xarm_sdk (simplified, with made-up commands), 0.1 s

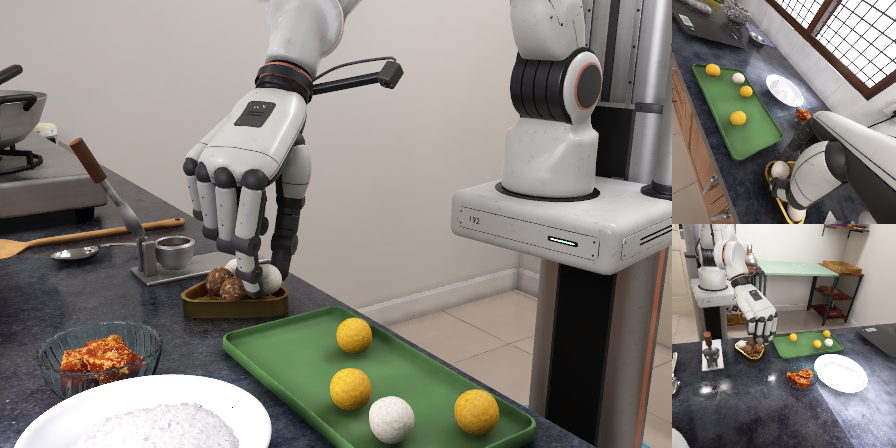R 688 38 46, 1 0 -100, 94 35 1, 15, tips 22 41 177, 22 91 178, 9 63 94, -14 59 84, -31 58 76. Camera 1132 618 309, -66 -70 -28, -73 69 0
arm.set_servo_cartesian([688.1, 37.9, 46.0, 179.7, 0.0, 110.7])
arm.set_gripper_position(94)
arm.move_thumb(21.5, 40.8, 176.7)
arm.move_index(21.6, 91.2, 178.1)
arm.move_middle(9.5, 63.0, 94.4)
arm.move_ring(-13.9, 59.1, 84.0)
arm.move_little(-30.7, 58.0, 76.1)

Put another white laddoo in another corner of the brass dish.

arm.set_servo_cartesian([688.5, 37.3, 39.9, 179.5, 0.1, 110.7])
arm.set_gripper_position(101)
arm.move_thumb(21.5, 39.8, 176.7)
arm.move_index(21.7, 92.3, 178.1)
arm.move_middle(9.4, 63.1, 94.4)
arm.move_ring(-14.1, 59.4, 83.8)
arm.move_little(-30.1, 57.8, 76.6)
